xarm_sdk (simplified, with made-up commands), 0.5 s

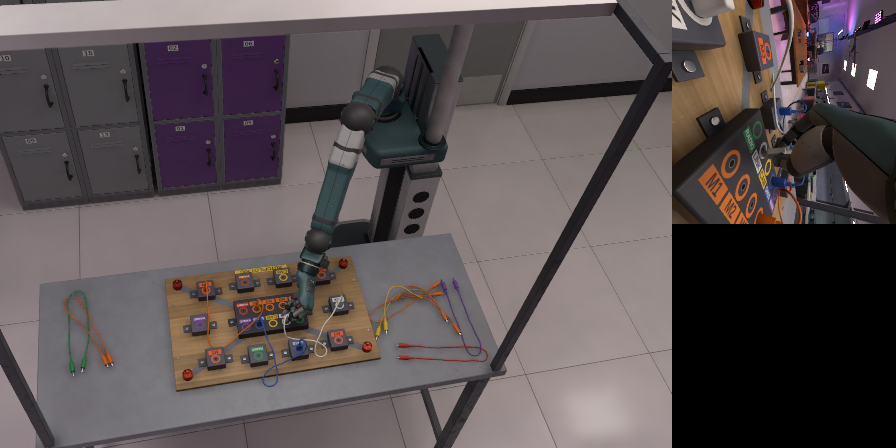R 490 613 67, 64 12 -76, -8 99 8, 0, tips 12 39 123, 17 56 124, 7 45 62. Base. Camera 789 1686 1846, -22 -60 -77, -97 24 10
arm.set_servo_cartesian([490.2, 612.9, 67.3, 173.7, 40.2, -179.4])
arm.set_gripper_position(0)
arm.move_thumb(12.2, 38.9, 122.7)
arm.move_index(17.3, 56.0, 124.2)
arm.move_middle(6.8, 45.3, 62.4)
base.move(0.0, 0.0, 0.0)

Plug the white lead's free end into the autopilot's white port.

arm.set_servo_cartesian([485.9, 612.4, 66.2, 173.6, 40.2, -179.5])
arm.move_thumb(21.8, 61.9, 112.7)
arm.move_index(20.0, 34.2, 113.4)
arm.move_middle(6.7, 45.3, 62.2)
base.move(0.1, 0.0, 0.0)
